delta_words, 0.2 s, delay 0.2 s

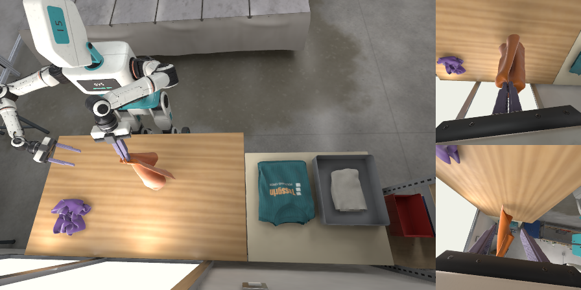R -860 1080 370, 89 42 -18, 16 7 98, 69. L -452 848 286, -1 91 -41, 99 7 15, 4. Base. Camera 1316, -8 93 36, 100 8 0

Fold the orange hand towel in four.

R left 6 down 17 near 5 tipright 1 L left 14 down 35 away 5 tipaway 1 close 4
